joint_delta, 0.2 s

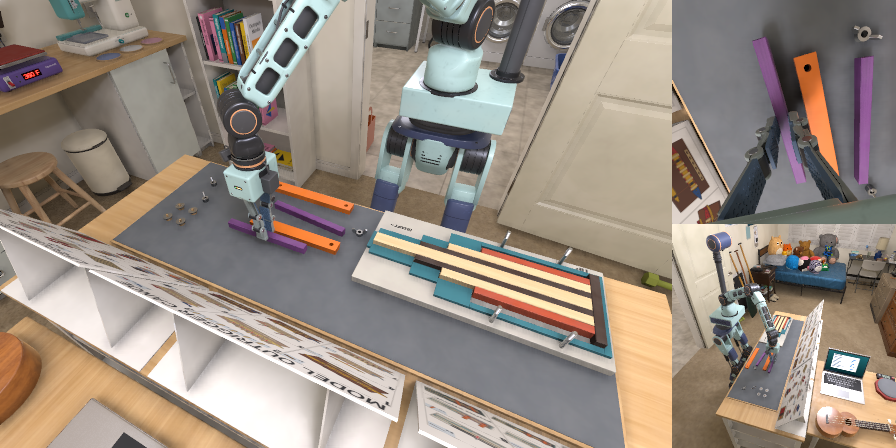R joints 19 56 -14 83 18 43 49, 538 -275 66, 1 0 -100, -100 0 -1, 15. Torso joints 426. Base. Camera 950 106 610, -64 -31 -71, -42 91 -1

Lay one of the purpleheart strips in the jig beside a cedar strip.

R467437490561494505519485 B500500500
